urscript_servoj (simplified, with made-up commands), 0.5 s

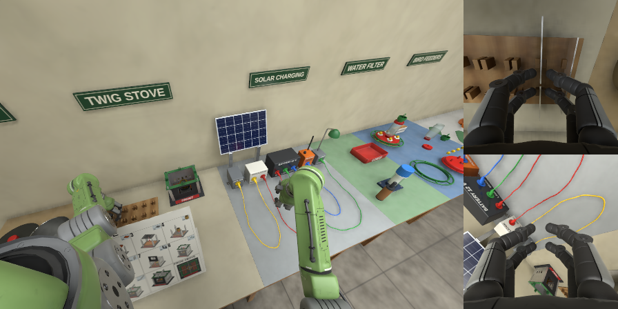R joints -10 -22 72 74 42 -121 -124, 544 -114 221, 41 7 -91, -91 9 -41, 15, tips 18 -16 146, 18 16 146, -18 15 147, -18 -16 147. L joints 55 41 19 20 29 -96 -85, 409 664 31, -1 0 -100, -51 86 0, 15, tips 18 16 147, 18 -15 146, -18 -15 147, -18 15 147. Torso joints 826. Base. Camera 116 19 819, 73 13 -67, 18 -98 0
right: servoj([-0.1721, -0.3893, 1.2486, 1.2873, 0.7310, -2.1172, -2.1651])
right: rq_move(224)
right: set_thumb([0.018, -0.016, 0.146])
right: set_index([0.018, 0.016, 0.146])
right: set_middle([-0.018, 0.015, 0.147])
right: set_ring([-0.018, -0.016, 0.147])
left: servoj([0.9551, 0.7168, 0.3323, 0.3508, 0.5024, -1.6770, -1.4839])
left: rq_move(226)
left: set_thumb([0.018, 0.016, 0.147])
left: set_index([0.018, -0.015, 0.146])
left: set_middle([-0.018, -0.015, 0.147])
left: set_ring([-0.018, 0.015, 0.147])
set_torso([0.826])
set_base([0.000, 0.000, 0.0000])

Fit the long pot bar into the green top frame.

right: set_thumb([0.018, -0.015, 0.146])
right: set_middle([-0.018, 0.016, 0.147])
left: servoj([0.9547, 0.7002, 0.3444, 0.3620, 0.5013, -1.6750, -1.4909])
left: rq_move(245)
left: set_thumb([0.018, 0.010, 0.147])
left: set_index([0.018, -0.010, 0.146])
left: set_middle([-0.018, -0.010, 0.147])
left: set_ring([-0.018, 0.010, 0.147])
set_base([0.000, 0.000, 0.0001])
